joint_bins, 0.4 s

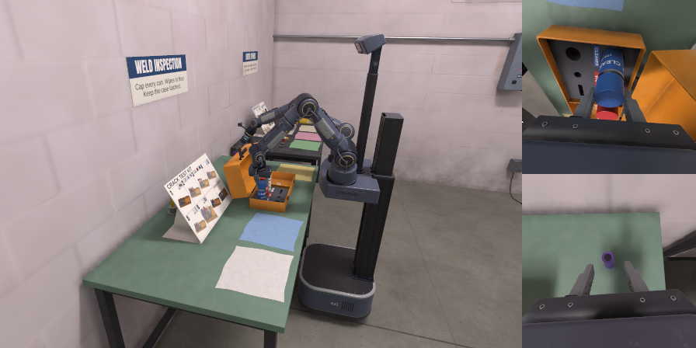R joints -6 66 -30 51 22 32 -24, 768 -255 132, 55 4 -84, 7 -100 0, 50. L joints 7 37 -18 94 18 55 57, 467 274 134, -3 -42 -91, 100 -1 -3, 44. Torso joints 569. Base. Camera 148 1643 804, 21 -89 -40, -97 -24 2

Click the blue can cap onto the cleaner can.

128 128 128 128 128 128 128 116 129 130 128 128 129 126 127 97 128 128 128 128
